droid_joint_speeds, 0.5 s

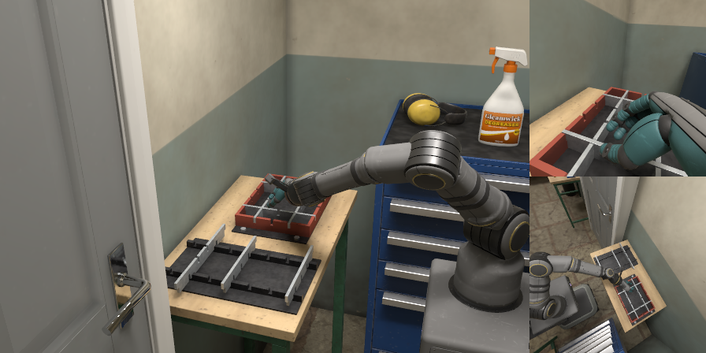R joints -53 42 -63 110 134 -19 -26, 576 -113 64, 67 -12 -73, -3 -99 13, 15, tips 13 26 104, 20 54 105, 5 53 105. Torso joints 462. Base. Camera 173 1078 731, 30 -85 -43, -95 -32 -2

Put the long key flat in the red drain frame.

[-0.14, 0.01, -0.20, 0.10, -0.27, 0.69, -0.01, 0.80, 0.000, 0.000, 0.000, 0.000, -0.002, 0.001, 0.000, 0.000, 0.000, 0.000, 0.000, 0.000, 0.000]
